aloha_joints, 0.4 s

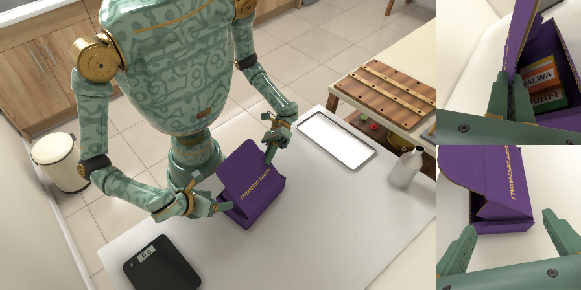R joints 14 28 -17 104 104 -99 -56, 398 -136 185, 3 74 -67, 93 23 30, 81. L joints -12 14 -6 101 105 -63 -121, 359 98 134, 43 -86 -26, -65 -10 -75, 5. Torso joints 417. Base. Camera 801 -361 1001, -54 33 -77, 59 80 -7
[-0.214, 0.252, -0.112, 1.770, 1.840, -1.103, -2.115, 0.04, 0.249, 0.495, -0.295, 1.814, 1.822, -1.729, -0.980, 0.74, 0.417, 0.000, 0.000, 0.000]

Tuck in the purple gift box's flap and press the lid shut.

[-0.214, 0.251, -0.110, 1.764, 1.853, -1.106, -2.121, 0.00, 0.770, 0.473, -0.878, 1.938, 1.833, -2.140, 0.096, 0.77, 0.417, 0.000, 0.000, 0.000]
